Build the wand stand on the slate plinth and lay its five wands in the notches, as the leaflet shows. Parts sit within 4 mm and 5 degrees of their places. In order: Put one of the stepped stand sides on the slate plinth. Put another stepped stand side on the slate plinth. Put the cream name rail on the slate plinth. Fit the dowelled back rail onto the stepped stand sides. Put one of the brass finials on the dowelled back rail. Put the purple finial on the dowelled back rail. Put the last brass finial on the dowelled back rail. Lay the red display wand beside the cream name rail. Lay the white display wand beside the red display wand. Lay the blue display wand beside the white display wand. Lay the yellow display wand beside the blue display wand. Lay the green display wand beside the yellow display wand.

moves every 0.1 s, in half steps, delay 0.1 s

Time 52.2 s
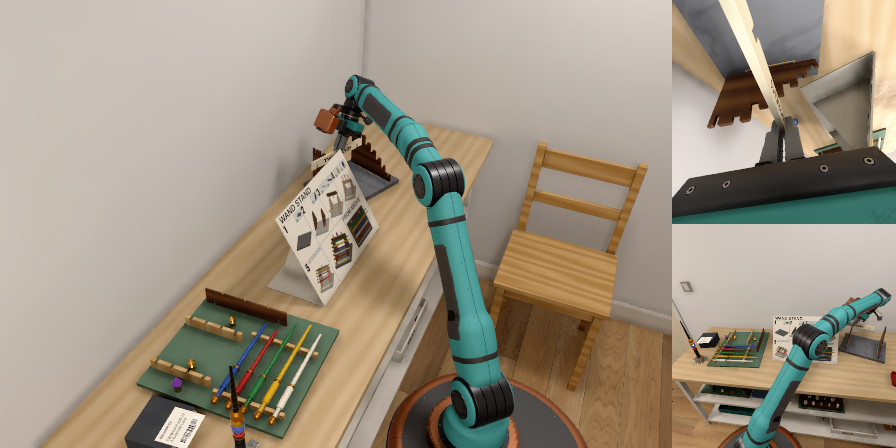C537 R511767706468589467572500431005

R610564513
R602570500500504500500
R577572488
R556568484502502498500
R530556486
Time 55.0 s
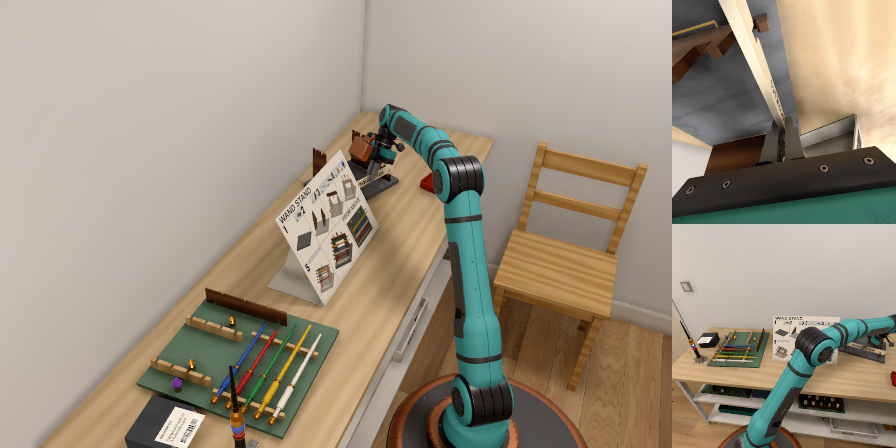C537 R538794708467589469569500427005

R502524498
R502526498
R500528498
R500526498
R502516498
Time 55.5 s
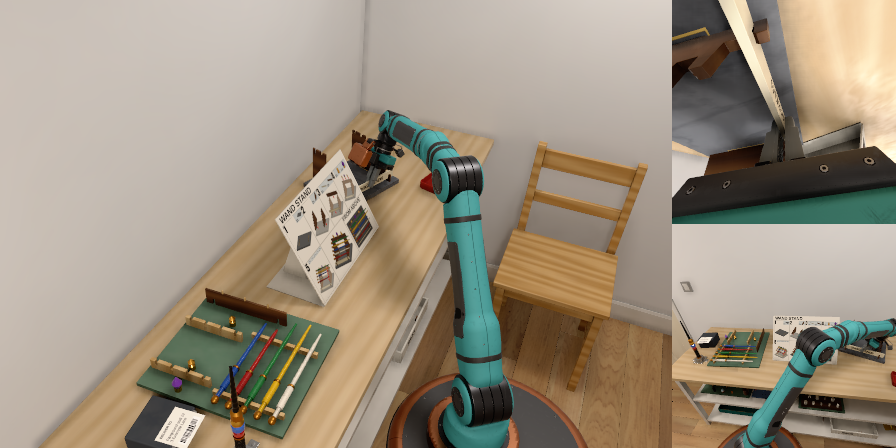C537 R538800708467589468569500427005

hold
hold
hold
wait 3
R500498498500500500517
hold
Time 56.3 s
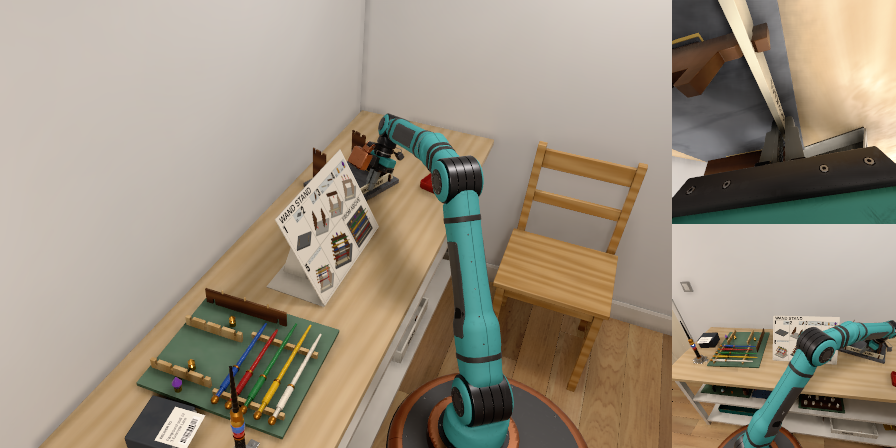C537 R538802708467589468569500427005

hold
hold
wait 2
R507480503
R514462508
R523438502502502500500
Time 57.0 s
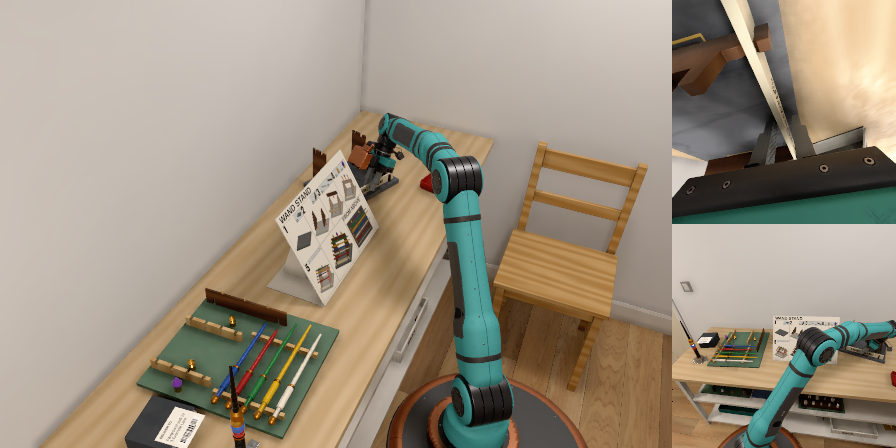C537 R538801708467589468569500427022

R528428487502504500500
R528426450502508500500
R523432413500512500506
R514442386500514500500
R508446377500516500500
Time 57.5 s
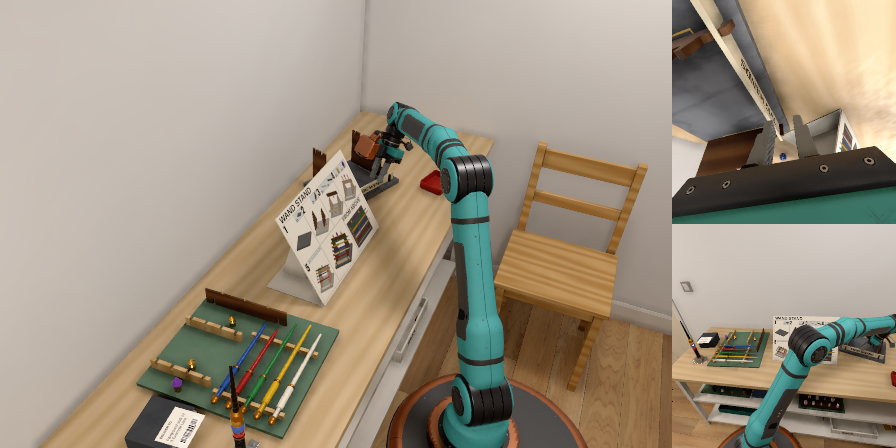C537 R543787699465589471565500424028

R500454376500516500500
R496456375502518498500
R489460374502518498500
R487460372502520498500
R483462373500520498500
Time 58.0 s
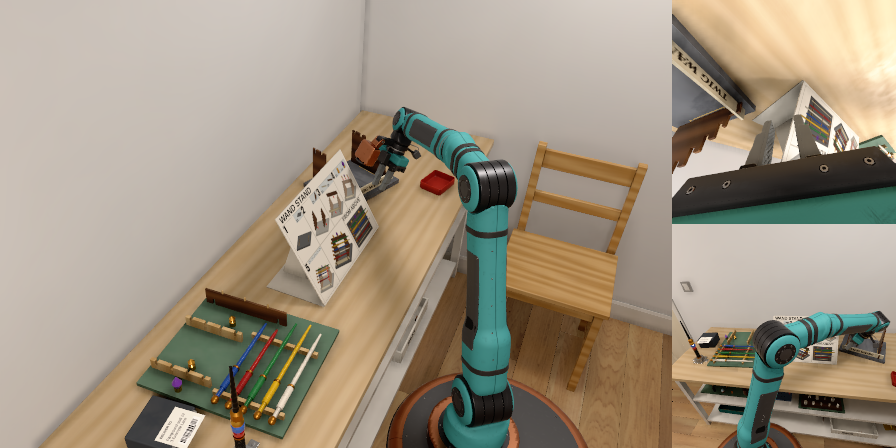C537 R542777671462590477554501416028

R479464374500520498500
R473466375502522498500
R472468377502522498500
R467468376502522498500
R463472377500522498500
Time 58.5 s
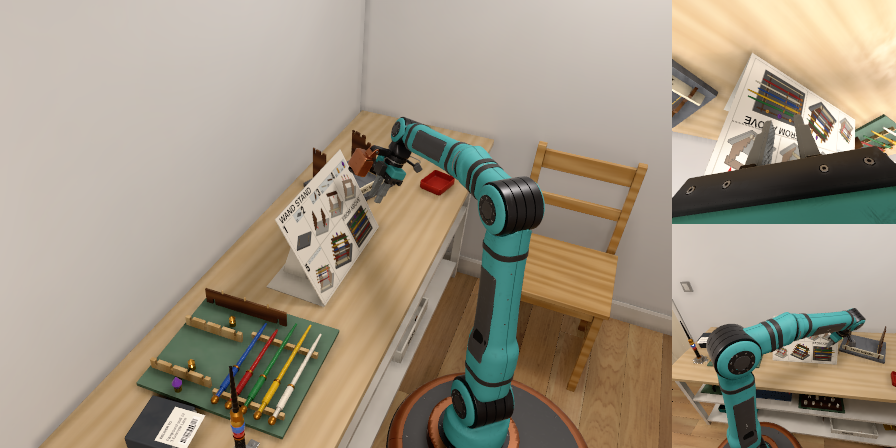C537 R537770643461591484538500408028

R458474378500524498500
R454474378500524500500
R450476381500524500500
R448478381500524500500
R442480384500524500500
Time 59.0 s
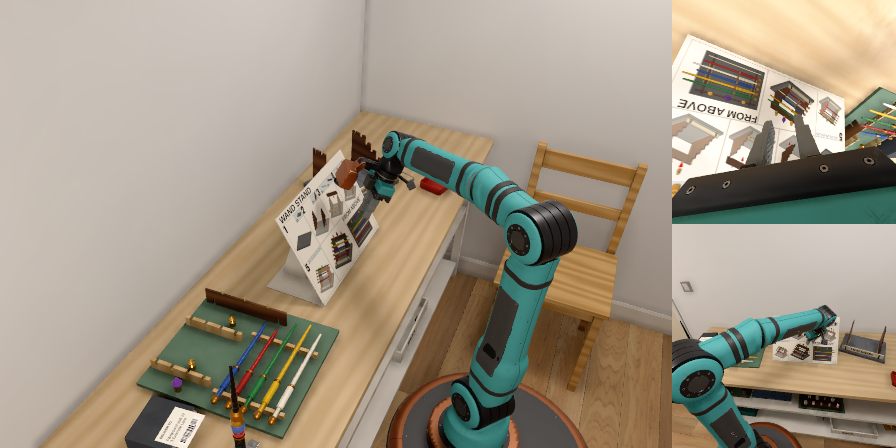C537 R527765616460591492520500402028

R439482385500524502500
R435486386500524502500
R431488389500524502500
R425492392498524502500
R420494397499522504500
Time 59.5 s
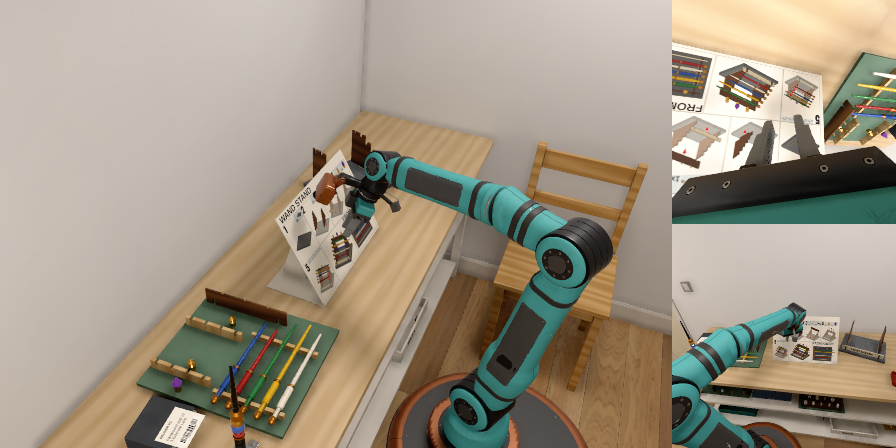C537 R512762591459591500501501400028

R415500400499522506500
R412504404501522506500
R406508409501522504500
R401512414501520504500
R396520421499518504500
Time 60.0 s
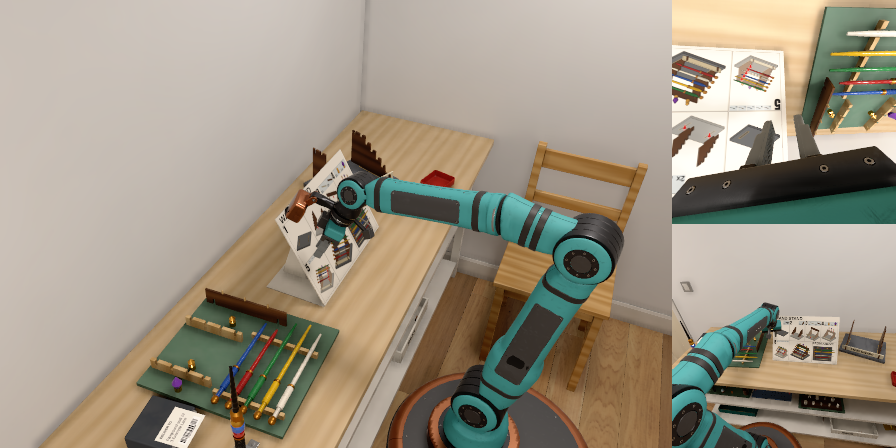C537 R492763569458590508483501401028

R393526428499518504500
R389534437499518504500
R388542445501516504500
R391554459500514502500
R397560472500514502500
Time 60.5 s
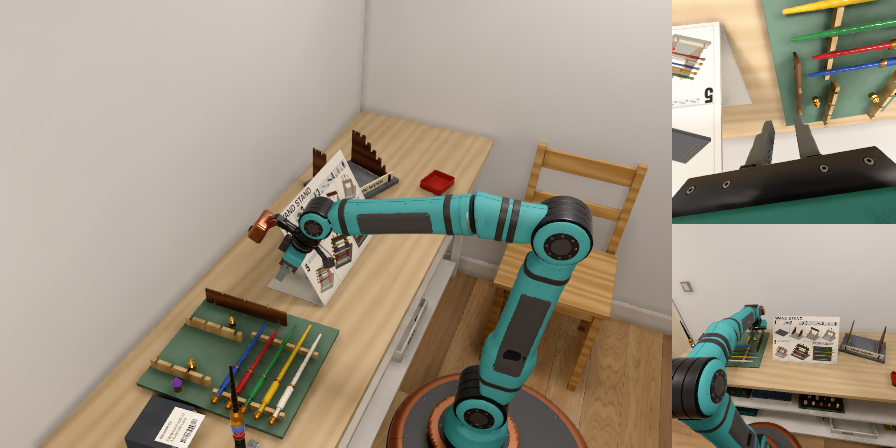C537 R468770554457589514469500405028

R412562487500512502500
R433558498500508502500
R458546504
R477534506
R491520504
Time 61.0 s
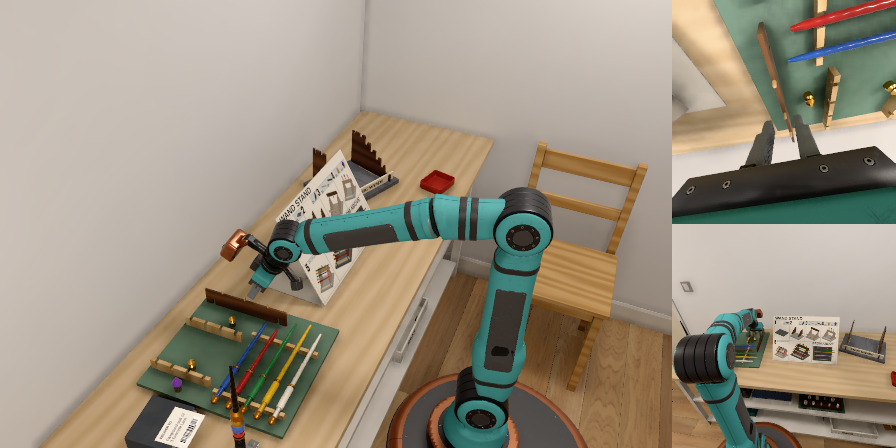C537 R451784552458589517463500407028

hold
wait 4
R502498502
R503498504
hold
hold
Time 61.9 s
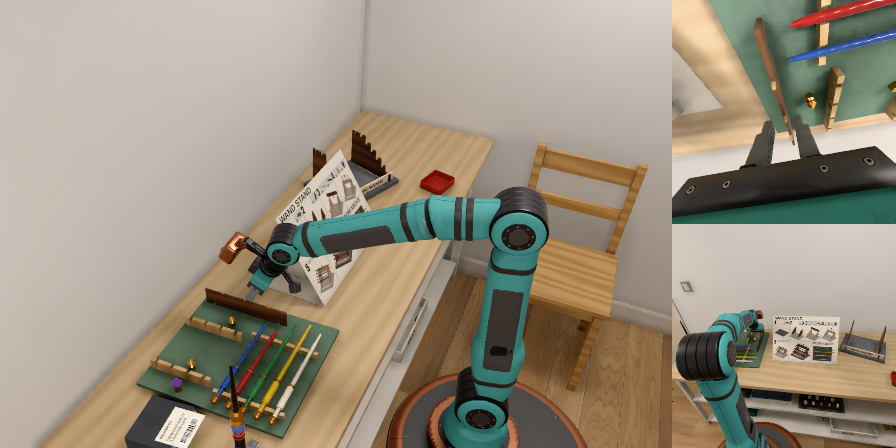C537 R451786553458589517463500407028

hold
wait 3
R494512501500502500500
R487528504
R479544508
R477550508
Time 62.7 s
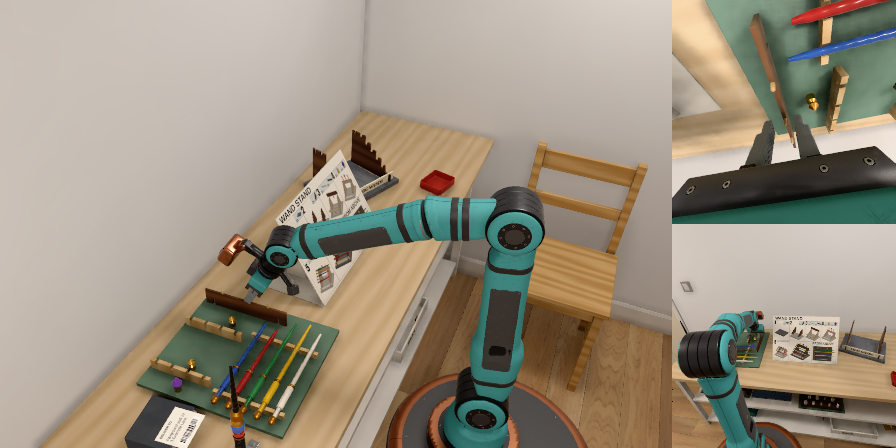C537 R449789553458589517462500407028

R477550510
R477550510
R481540509
R487530504
R494514501
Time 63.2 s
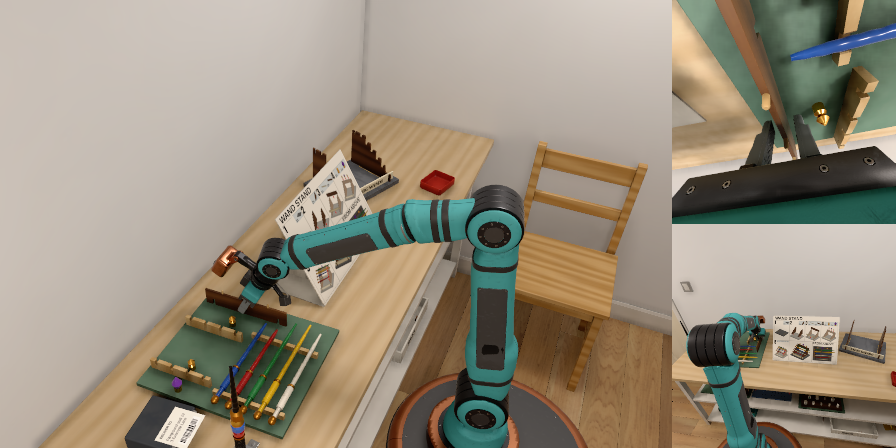C537 R444800556458589517462500407028

R498504500
hold
hold
R502498500500500500472
hold
hold
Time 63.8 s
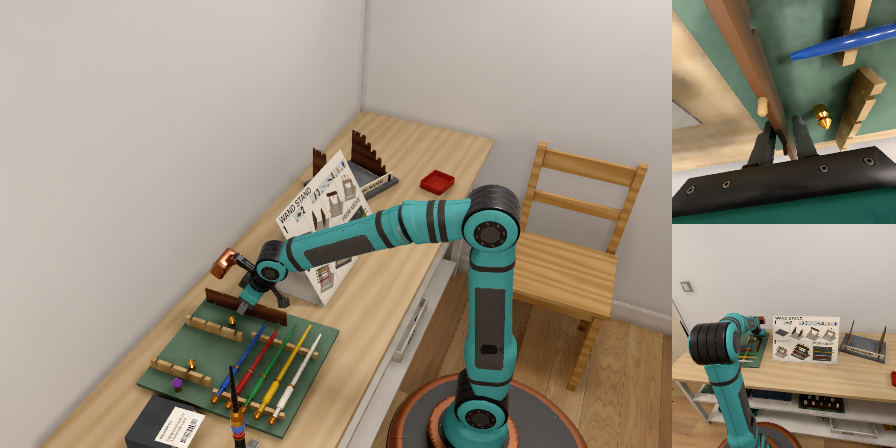C537 R443802556458589517462500407013

hold
R502488500
R502470500
R502448500
R502432500
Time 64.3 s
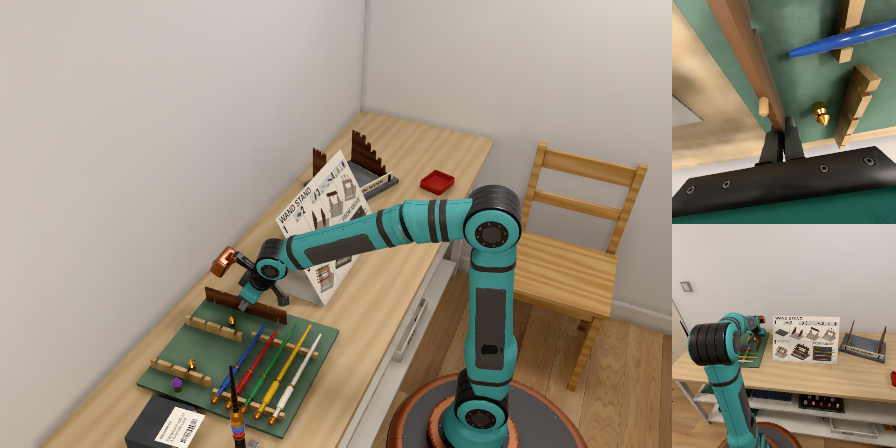C537 R443799556458589517462500407005

R502430502
R502440502
R502462502
R502480500
R500492500
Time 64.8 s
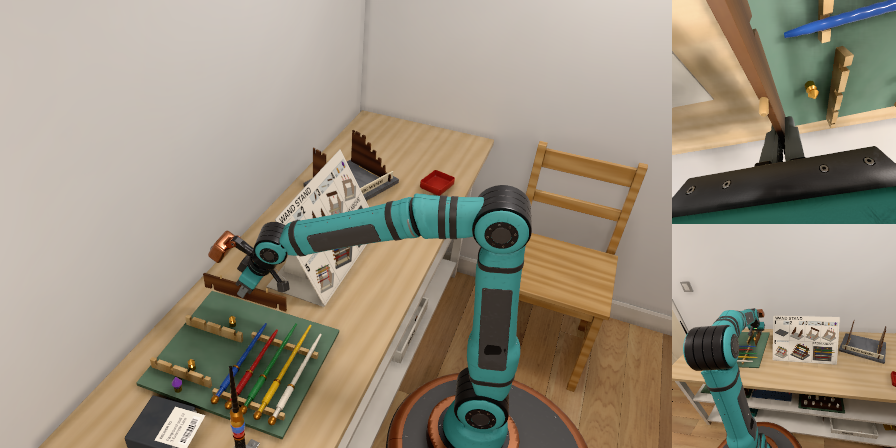C537 R443787556458589517462500407005

hold
hold
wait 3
R502480500
R503458504500502500500
R501432514500508500500
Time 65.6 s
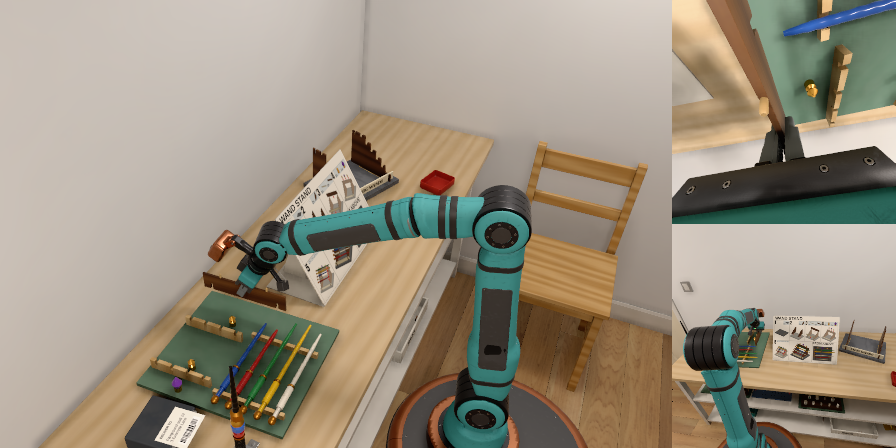C537 R443786556458589517462500407005

R499416527500512500500
R497400541500518500500
R497390553500520500500
R500386565500524500500
R501388573500526500500
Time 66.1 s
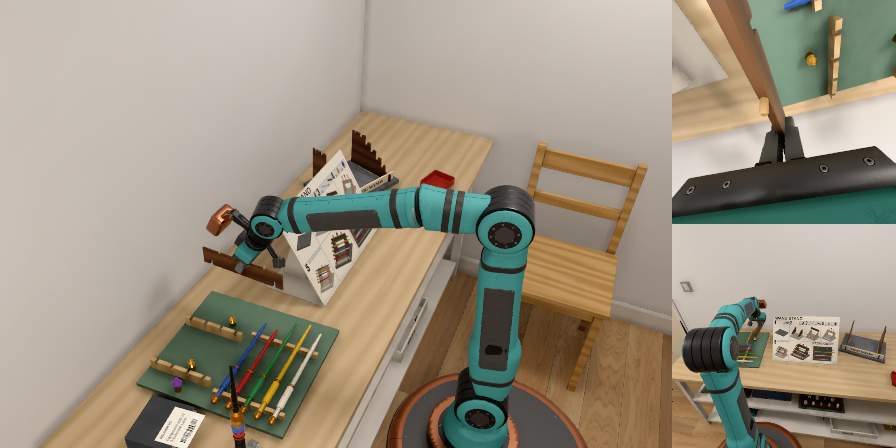C537 R442768562460589521453500412005

R504392579500528500500
R507396584502530500500
R510402592502532500500
R515410597502534500500
R521422606500534500500
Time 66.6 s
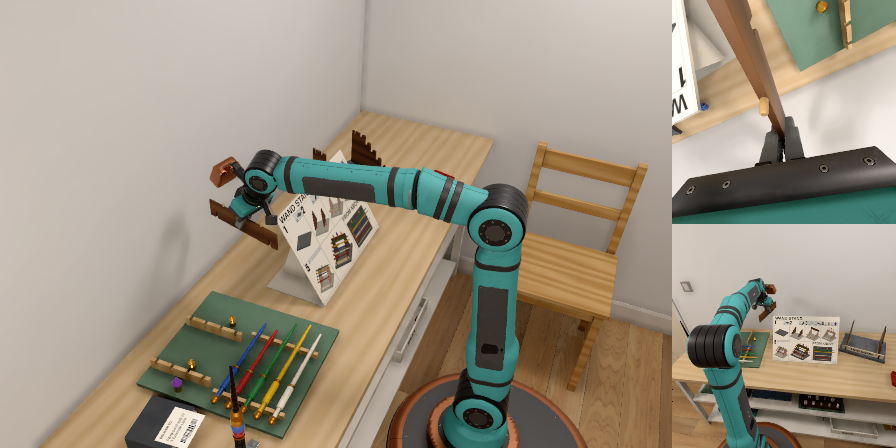C537 R443744580466589529435500424005

R526432611500534500500
R530446619500536500500
R536458621502538500500
R541474623502538500500
R545486624502538500500
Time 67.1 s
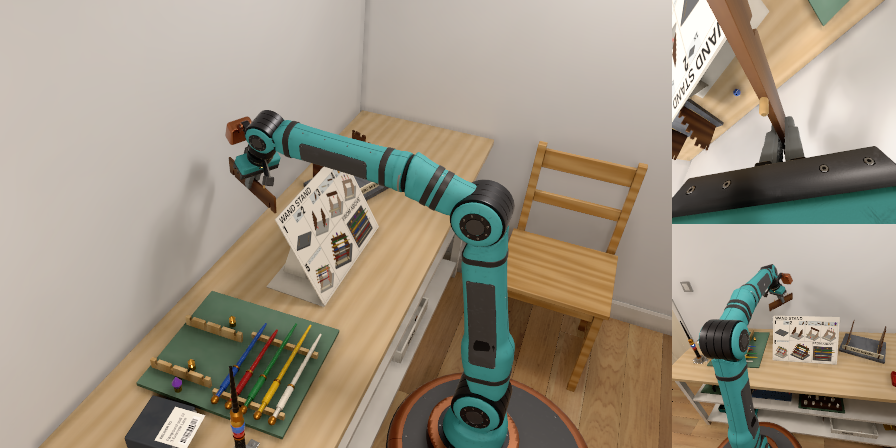C537 R448729606475590537416499445005

R549498623502538500500
R551508623500540500500
R555518622500540500500
R554524620500540498500
R556528618502540498500
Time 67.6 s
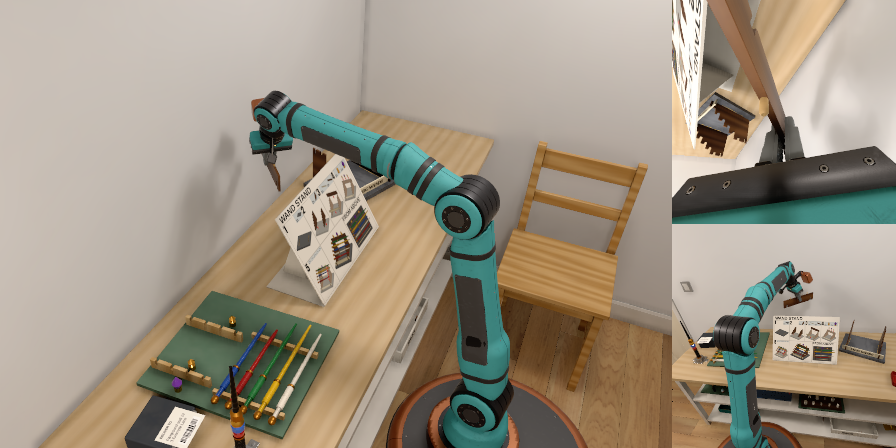C537 R459729634487590542404499473005

R556532616502540498500
R557534614502540500500
R557536612502540500500
R557536612502538500500
R557538612502538500500
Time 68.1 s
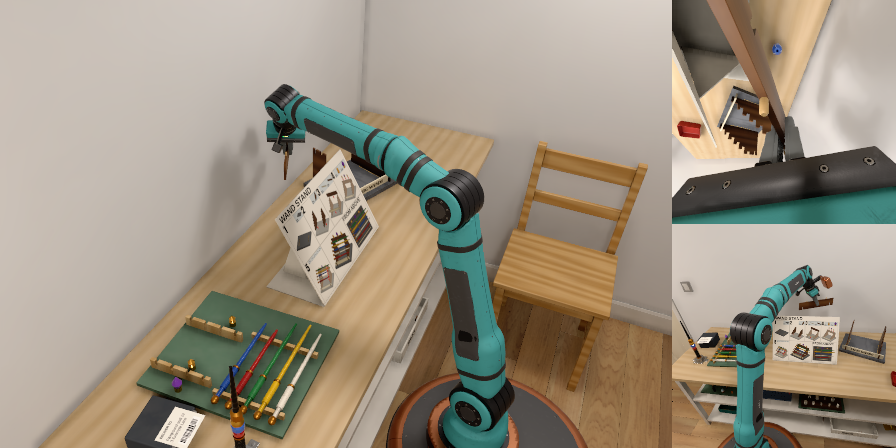C537 R471737660501590544400499504005

R557538612502538500500
R558534609502538500500
R558532609502536498500
R556530610502534498500
R557530612502534498500
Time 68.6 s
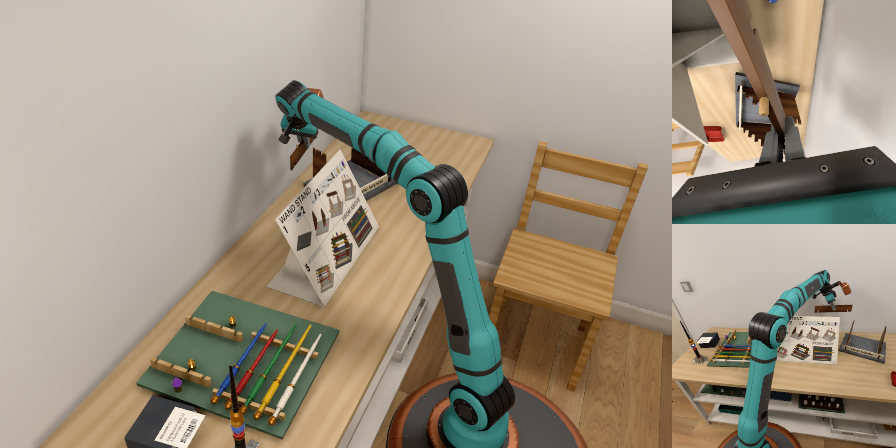C537 R484745686514590542406499533005

R555528612502534500500
R557526612502532500500
R555522612502530500500
R555520614502528498500
R553516614502526498500
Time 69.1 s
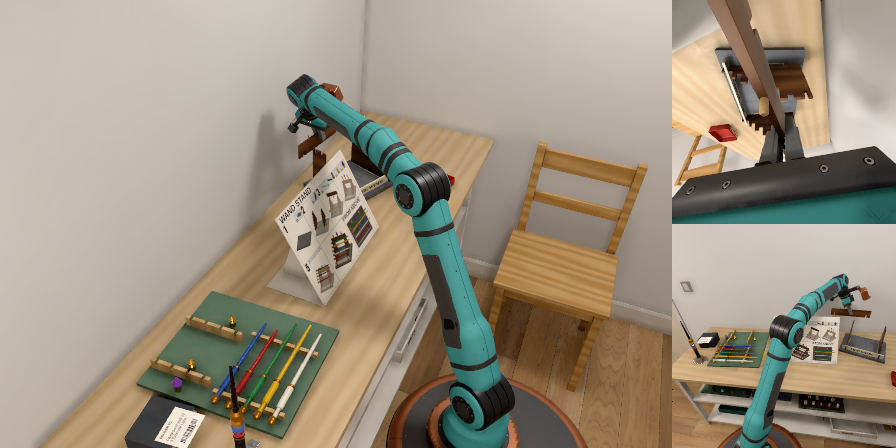C537 R497752712525589537417499556005

R551516611502524500500
R549514605502522500500
R542518588502518500500
R531526570502512498500
R517530540502508498500
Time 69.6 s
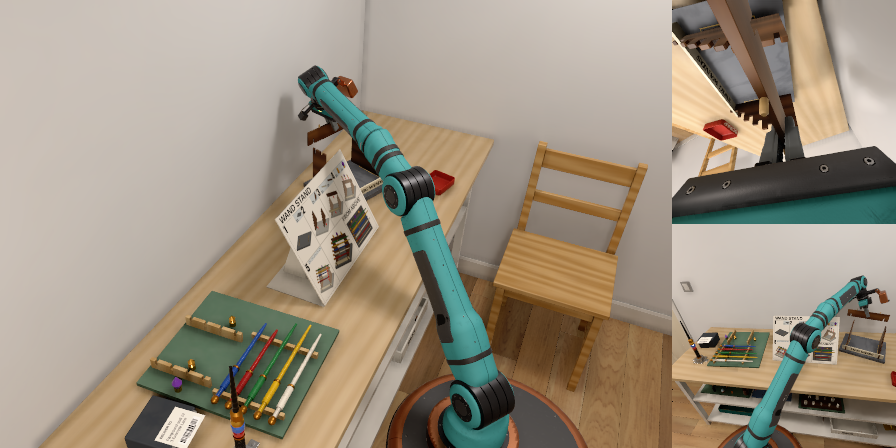C537 R508757737531589533429499570005

R507528515
R502516500
hold
hold
hold
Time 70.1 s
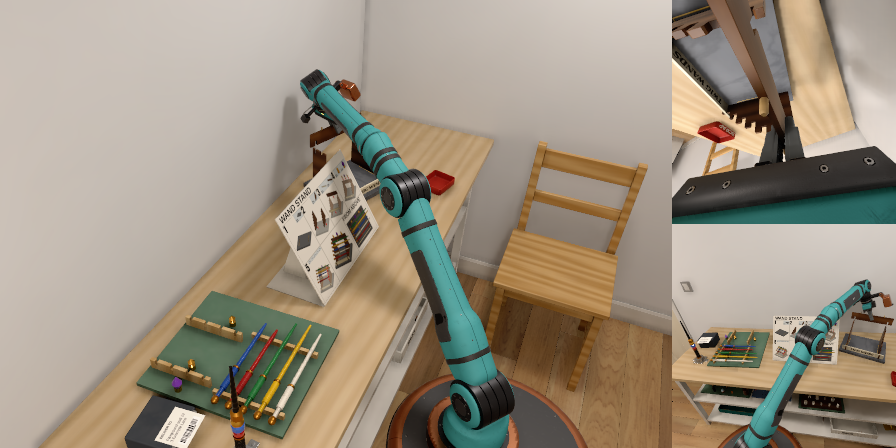C537 R510763742534589532431500573005

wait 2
R499496494
R499494494
hold
R501494496
hold
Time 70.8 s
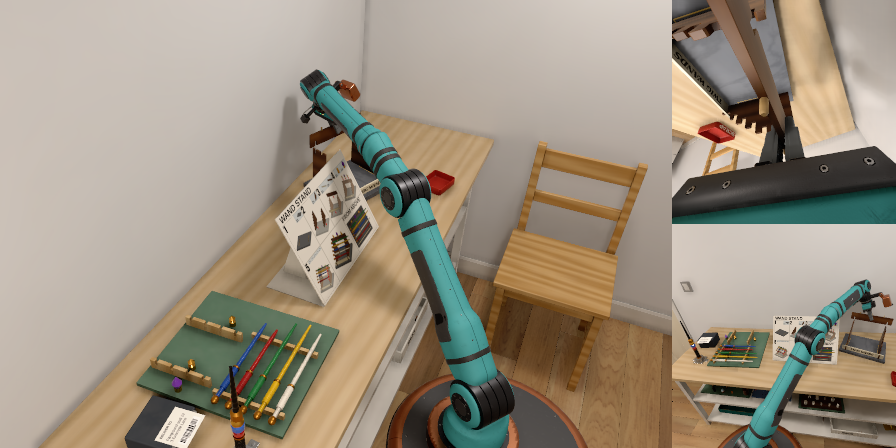C537 R510763742534589532431500573005

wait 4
R502504498498498502500
R502512498
R504518497
R501518496
R501520496
